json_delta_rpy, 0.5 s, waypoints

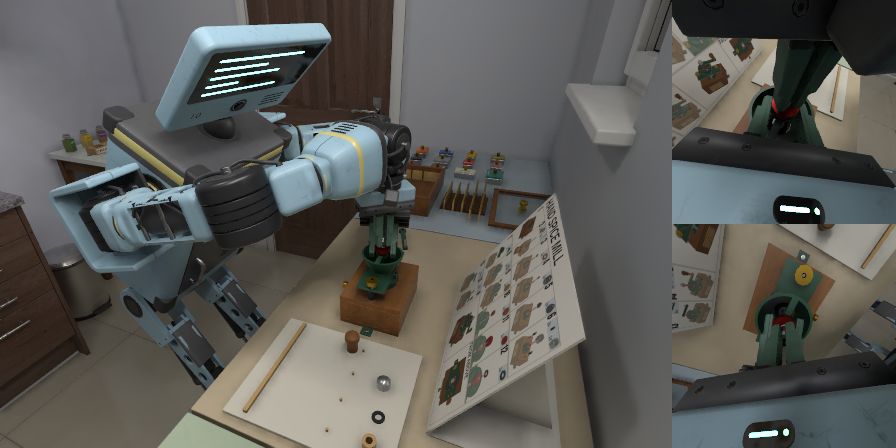R 508 3 174, 0 0 -100, -79 -62 0, 7. L 508 5 145, 23 -83 -50, -96 -27 0, 33. Base. Camera 704 -645 577, -37 80 -48, 91 41 -3

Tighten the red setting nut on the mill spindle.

{"right": {"position": {"x": 0.3, "y": 0.0, "z": -0.6}, "rotation": {"roll": -0.1, "pitch": 0.3, "yaw": 62.0}, "grip": 0.00}, "left": {"position": {"x": 0.3, "y": 0.2, "z": -1.7}, "grip": 0.19}}
